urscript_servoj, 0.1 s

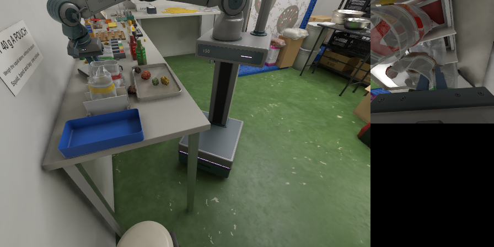R joints 61 79 67 55 103 -95 -42, 537 -431 937, -31 -11 -94, 53 -84 -8, 12. Torso joints 602. Base. Camera 1029 191 1236, -69 -30 -66, -40 92 0
servoj([1.0641, 1.3855, 1.1716, 0.9670, 1.7941, -1.6532, -0.7388])
rq_move(227)
set_torso([0.602])
set_base([0.000, 0.000, 0.0000])

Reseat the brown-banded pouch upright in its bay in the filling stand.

servoj([1.0202, 1.4054, 1.1616, 0.8637, 1.8171, -1.7172, -0.7624])
set_base([0.000, 0.000, -0.0002])
